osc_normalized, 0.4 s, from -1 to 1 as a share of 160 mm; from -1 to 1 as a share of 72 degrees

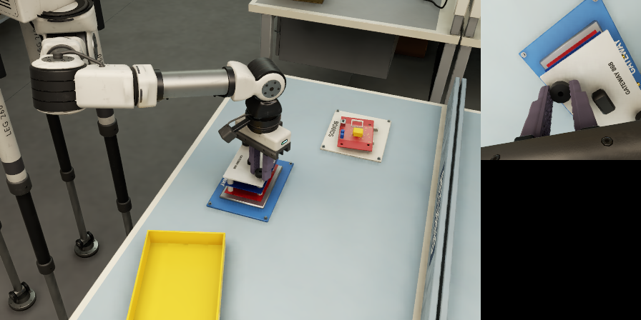R 736 50 85, 0 0 -100, -99 12 0, 22. Base. Camera 1214 -689 837, -45 63 -63, 81 59 1

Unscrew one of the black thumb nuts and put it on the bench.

[-0.002, 0.000, 0.000, 0.000, 0.001, 0.648, 1.00, 0.000, 0.000, 0.000]
